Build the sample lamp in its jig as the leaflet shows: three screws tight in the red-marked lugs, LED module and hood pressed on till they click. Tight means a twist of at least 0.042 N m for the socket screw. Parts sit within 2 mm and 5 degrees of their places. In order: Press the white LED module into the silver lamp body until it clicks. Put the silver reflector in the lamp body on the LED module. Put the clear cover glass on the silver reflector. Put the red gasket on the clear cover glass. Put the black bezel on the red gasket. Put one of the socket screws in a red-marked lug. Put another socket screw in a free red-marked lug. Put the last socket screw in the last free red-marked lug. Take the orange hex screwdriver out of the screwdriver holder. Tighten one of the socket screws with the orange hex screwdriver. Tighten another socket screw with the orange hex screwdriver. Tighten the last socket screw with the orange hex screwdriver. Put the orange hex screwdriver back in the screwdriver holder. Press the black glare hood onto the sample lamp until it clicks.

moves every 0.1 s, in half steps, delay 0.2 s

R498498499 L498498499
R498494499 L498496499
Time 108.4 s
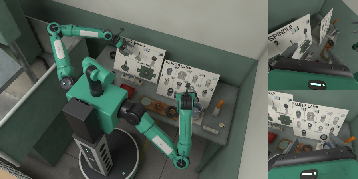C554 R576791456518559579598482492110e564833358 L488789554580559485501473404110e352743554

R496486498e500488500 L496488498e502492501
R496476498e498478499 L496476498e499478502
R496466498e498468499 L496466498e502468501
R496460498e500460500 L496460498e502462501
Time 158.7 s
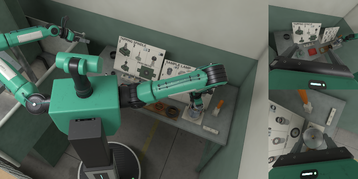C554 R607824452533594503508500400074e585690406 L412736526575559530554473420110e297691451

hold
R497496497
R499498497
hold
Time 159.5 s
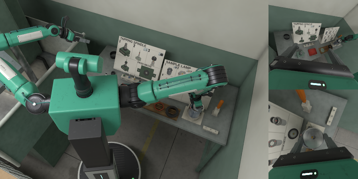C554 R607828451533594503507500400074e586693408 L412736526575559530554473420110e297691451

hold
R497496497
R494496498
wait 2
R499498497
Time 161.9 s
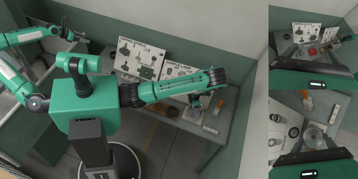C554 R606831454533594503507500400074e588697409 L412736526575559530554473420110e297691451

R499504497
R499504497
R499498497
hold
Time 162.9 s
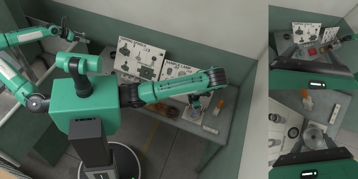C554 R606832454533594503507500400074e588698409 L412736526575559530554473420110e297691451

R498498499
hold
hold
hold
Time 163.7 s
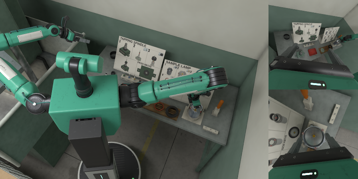C554 R605829454533594503507500400085e588697408 L413736526575559530554473420110e297691451

R408474535499476502500
R404478543499474502500
R407484548499472502500
R408490551499472502500e513538525
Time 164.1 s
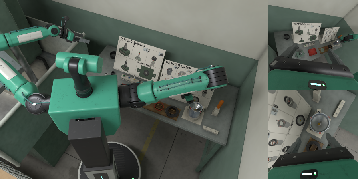C554 R588823461532595507523499403090e586694407 L412736526575559530554473420110e297691451

R406496554499474502500
R408498555499474502500
R408498555501476503500
R405500552501476503500
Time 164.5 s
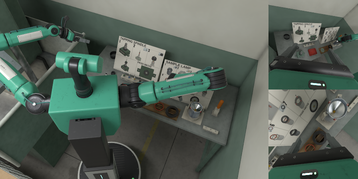C554 R568821473529595512542499409090e589702411 L412736526575559530554473420110e297691451

R404508545501476503500
R403520536499476502500
R405536521500476500500
R408548508502476501500
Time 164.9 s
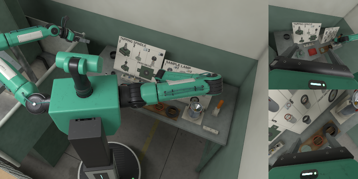C554 R547823484524596516558499419090e593721418 L412736526575559530554473420110e297691451

R410558498501476503500
R417562492499476502500
R420564489499478502500
R428558490499482502500
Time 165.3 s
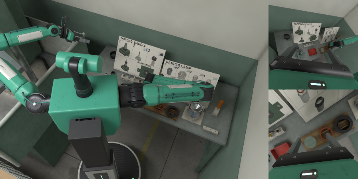C554 R528834485520596520572499430090e592749426 L412736526575559530554473420110e297691451

R451550493502488501500
R478540495502494501500
R493522497
R499506497
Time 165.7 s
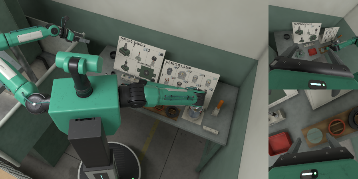C554 R516847484517596522579500439090e585769429 L412736526575559530554473420110e297691451

hold
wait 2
R499498497
R499502497495498502503
R500512494488498508500
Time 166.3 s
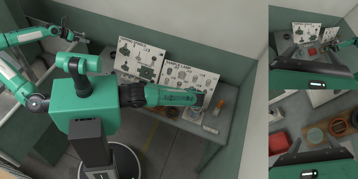C554 R515849484517596522580500440090e585771429 L412736526575559530554473420110e297691451

R501520492481500514493
R502526490475500518500
R501528492476500516493
R500524494482500512500
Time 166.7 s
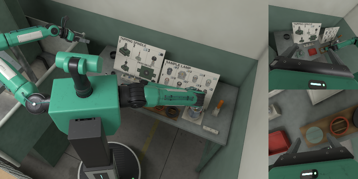C554 R515852483511598514580500440092e585770429 L412736526575559530554473420110e297691451

R500522496490500509500
R500526496
R500522496
R499510497500500500500
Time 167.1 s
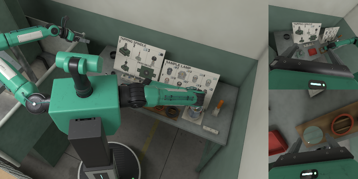C554 R516857482500600501580500440085e585770430 L412736526575559530554473420110e297691451

hold
hold
hold
hold
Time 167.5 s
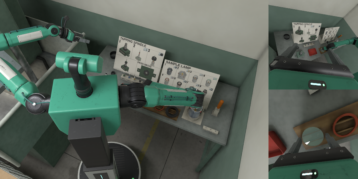C554 R516861482500600500580500440085e584772429 L412736526575559530554473420110e297691451

hold
hold
R500496500
R499496502
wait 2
R499498497500500500460
R499498497500500500460
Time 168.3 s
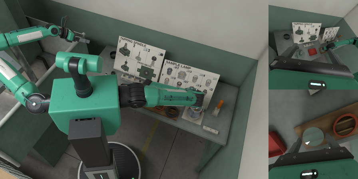C554 R516860482500600500580500440085e584772430 L412736526575559530554473420110e297691451

R499498497500500500460
R499498497500500500490
R498498499500500500490
R500498500500500500490
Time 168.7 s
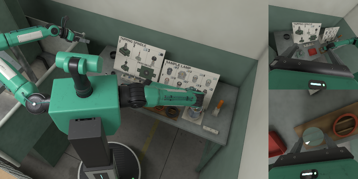C554 R516860482500600500580500440075e584772430 L412736526575559530554473420110e297691451

hold
hold
R499498497
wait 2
R506474496501502498500
R518448494500506500500
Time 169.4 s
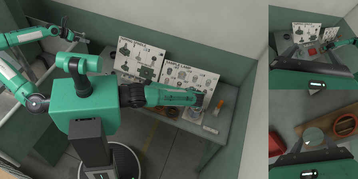C554 R516860482500600500580500440075e584772430 L412736526575559530554473420110e297691451

R536430491500514500500
R554424485500520500500
R564418485500524500500
R567418484498524499500
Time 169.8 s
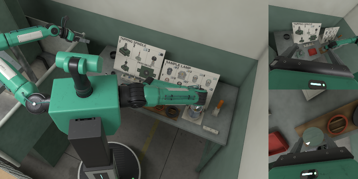C554 R520851482500600500577500436075e588763428 L412736526575559530554473420110e297691451

R569422481498524499500
R575430477500524500500
R584448470499526502500e495364465
R593468463499526502500
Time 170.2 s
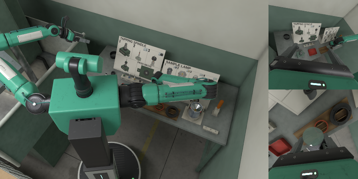C554 R534834479501600500564500423075e594735422 L412736526575559530554473420110e297691451

R598484460500526500500
R599494459498526499500
R598498460498524499500
R598498460498524499500
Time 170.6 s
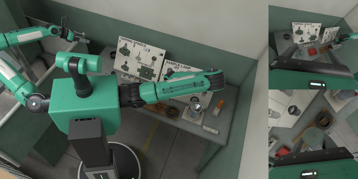C554 R554826472500600500548500412075e591707415 L412736526575559530554473420110e297691451

R598498462500524500500
R598496462501524498500
R598496462499524497500e495488476
R598498462498524499500
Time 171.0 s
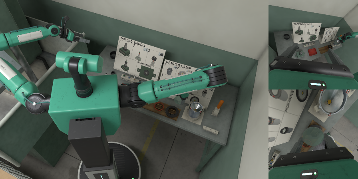C554 R576826464499600500530500405075e587695410 L412736526575559530554473420110e297691451

R594500465500522500500
R584504470500520500500
R550518479500512500500
R519528491499504497500
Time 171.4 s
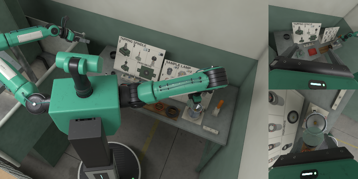C554 R598826457499600500513500401075e586694405 L412736526575559530554473420110e297691451

R503520497
hold
hold
R497496497502500501500
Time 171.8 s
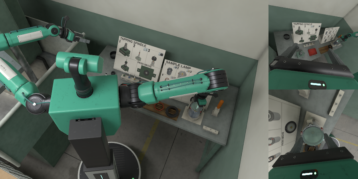C554 R605831454500600499507499400075e588698406 L412736526575559530554473420110e297691451

R499498497
hold
hold
hold
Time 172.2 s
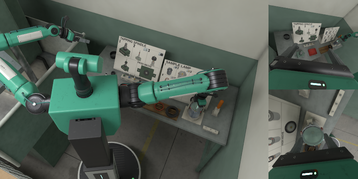C554 R605831454500600500507500400075e588698406 L412736526575559530554473420110e297691451

hold
hold
hold
R498498499
R497500501
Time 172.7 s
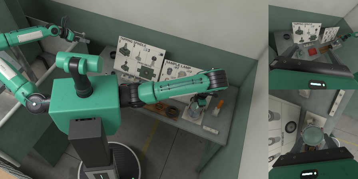C554 R605831454500600500507500400075e588698406 L412736526575559530554473420110e297691451

R496504500
R496504498
R499504497
R499504497
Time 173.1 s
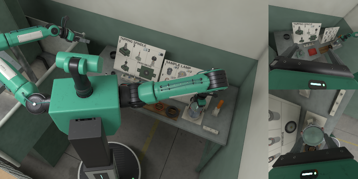C554 R605832455500600500507500400075e588699406 L412736526575559530554473420110e297691451

R499506497
R499506497
R499498497
hold
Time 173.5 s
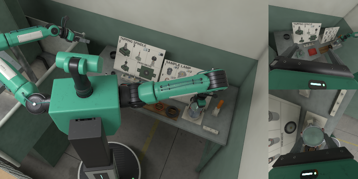C554 R605833455500600501507501400075e589700407 L412736526575559530554473420110e297691451

R498498499
hold
hold
hold
R497498497500500500514
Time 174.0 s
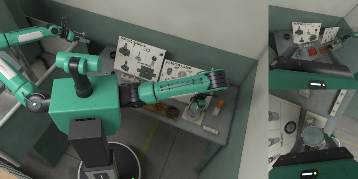C554 R605833455500600500507500400075e589700407 L412736526575559530554473420110e297691451

R497498497500500500510
R499498497
hold
hold
hold
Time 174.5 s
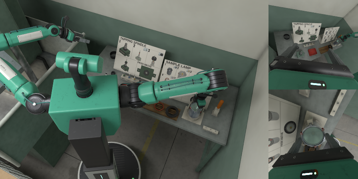C554 R605833455500600500507500400085e589700407 L412736526575559530554473420110e297691451

R492476499
R481456503501498498505
R456452512502492494500
R427460520503488493500
R412468524504484491500
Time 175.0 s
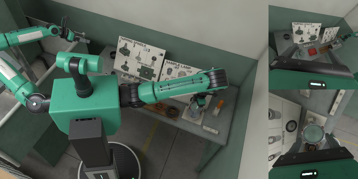C554 R603829455500600500508500400090e587696406 L413736526575559530554473420110e297691451

R406478528502484490500e489478526
R405488532504484491500e500502522
R406494535505484489500
R409498538505484489500
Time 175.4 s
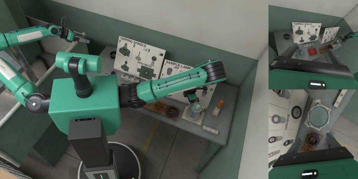C554 R586822461507600502519501402090e584688411 L412736526575559530554473420110e297691451

R410504541505482489500
R414524536505482489500
R418546527504484491500
R427562515504484491500
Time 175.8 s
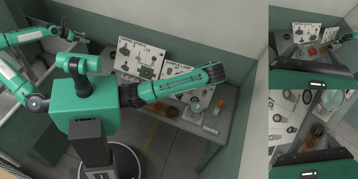C554 R566822469515599506531501405090e587696414 L412736526575559530554473420110e297691451

R432572507506484492500
R436572502506486492500
R442566500503486493500
R461554501502492494500
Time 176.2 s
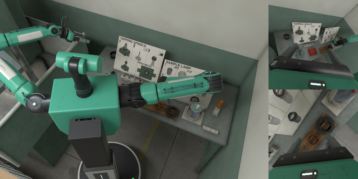C554 R550835473521597511543501410090e593724420 L412736526575559530554473420110e297691451

R481542499502496496500
R494522498
R499506497
hold
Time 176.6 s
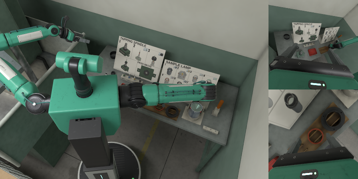C554 R541848473524596513549500413090e593745422 L412736526575559530554473420110e297691451

hold
R498506495494500508503
R497516492491500518496
R496522488486500524500
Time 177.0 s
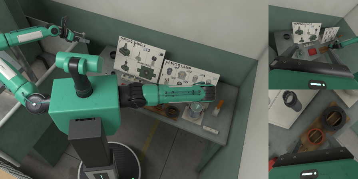C554 R541849473524596513549500413090e593746422 L412736526575559530554473420110e297691451

R497526486484500528500
R497524490486500523500
R497522492491500516500
R496524494496500509500
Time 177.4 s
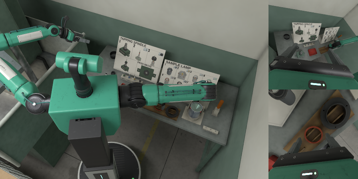C554 R541855471506600503549500413086e593743422 L412736526575559530554473420110e297691451

R497526497
R499516497
hold
hold
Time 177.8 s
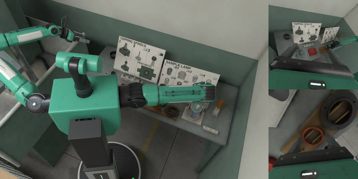C554 R540860471500600500549500413086e593746422 L412736526575559530554473420110e297691451

R499498497
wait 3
R498498499
R497498501
hold
hold
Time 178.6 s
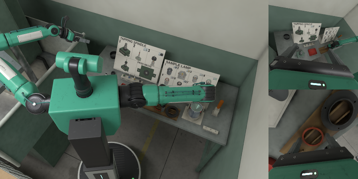C554 R540860471500600500549500413086e593746422 L412736526575559530554473420110e297691451

R499498497500500500460
R499498497500500500460
R500498500500500500460
R498498499500500500490
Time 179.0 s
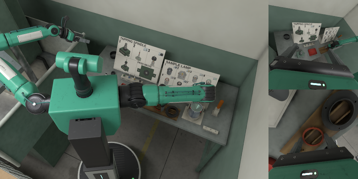C554 R540860471500600500549500413076e593746422 L412736526575559530554473420110e297691451

R499498497500500500490
R499498497500500500490
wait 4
R503474497500502500500
R513446495500504500500
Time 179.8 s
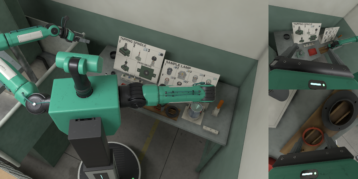C554 R540860471500600500549500413076e593747422 L412736526575559530554473420110e297691451

R529426492500508500500
R541416489500512500500
R548410487500516500500
R553410487500516500500
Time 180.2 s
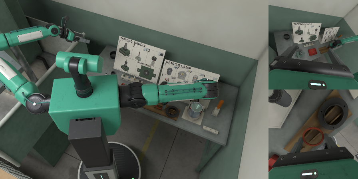C554 R544851471500600500546500411076e594735421 L412736526575559530554473420110e297691451

R561418484500516500500
R571432480500516500500
R585458472497518501500
R595482468497518501500
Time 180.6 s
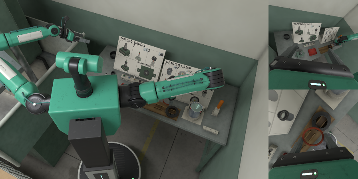C554 R556832468500600500535500406076e590707418 L412736526575559530554473420110e297691451

R600494468500516500500
R602498468501514498500
R599498469499516497500
R596500470498516499500e505508472
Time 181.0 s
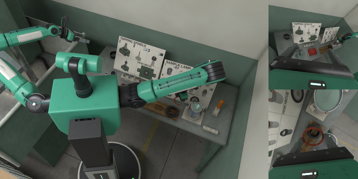C554 R576826463499600500523500403076e586692414 L412736526575559530554473420110e297691451

R594500472500514500500e508516469
R582504473500512500500e509520478
R551518480498508499500
R521530491
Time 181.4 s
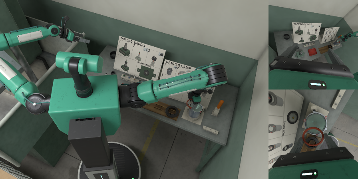C554 R598827457499600500511500401076e586693408 L412736526575559530554473420110e297691451

R503520497
R498506499
hold
hold
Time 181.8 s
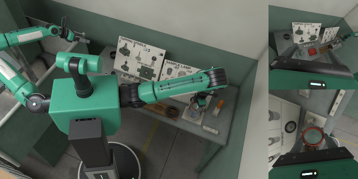C554 R605832455499600499508499400076e588698408 L412736526575559530554473420110e297691451

hold
hold
hold
hold
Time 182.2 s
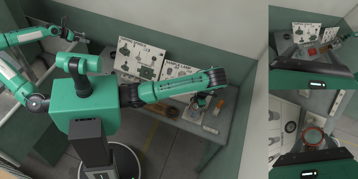C554 R605832455500600499508499400076e588698408 L412736526575559530554473420110e297691451

hold
R497498497
R497502497
R497506497
R499506497
